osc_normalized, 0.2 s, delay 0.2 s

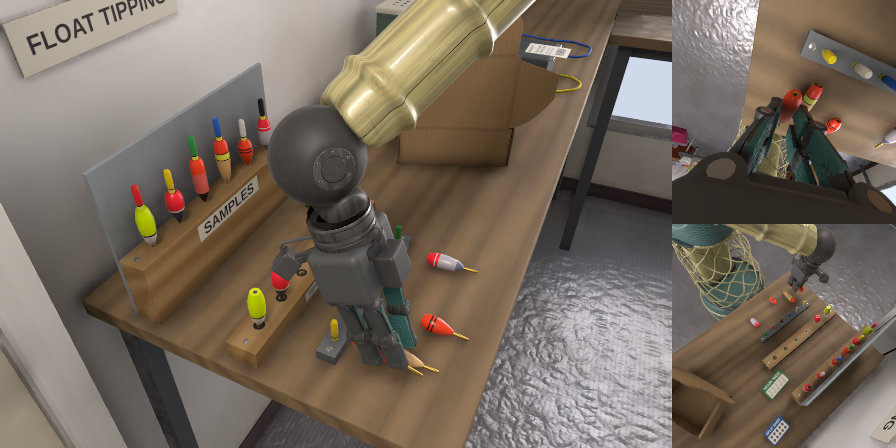R 698 -46 871, -30 1 -95, -7 -100 1, 18. Camera 603 321 1333, 29 -73 -62, -94 -35 -3

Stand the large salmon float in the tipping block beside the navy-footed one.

[0.084, -0.100, 0.046, -0.017, -0.231, 0.000, 0.78]
